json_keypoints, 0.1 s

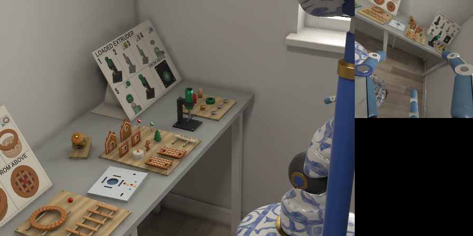R 104 -258 256, 89 4 -46, 3 -100 -4, 129, tips 0 -73 147, 63 36 147, -63 36 147. Base. Camera -373 1181 1085, 51 -72 -48, -83 -56 -4
{"arm": {"points": [-3.1, -262.9, 310.4, 101.6, -183.2, 258.9, 105.6, -332.3, 252.6], "thumb": [0.0, -72.7, 147.0], "index": [62.9, 36.3, 147.2], "middle": [-62.9, 36.3, 147.2]}, "base": [0.0, 0.0, 0.000]}

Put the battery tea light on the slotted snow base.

{"arm": {"points": [-3.0, -263.1, 310.4, 101.8, -191.1, 258.7, 105.6, -324.3, 253.0], "thumb": [0.0, -65.6, 146.5], "index": [54.2, 31.4, 146.7], "middle": [-54.2, 31.4, 146.7]}}
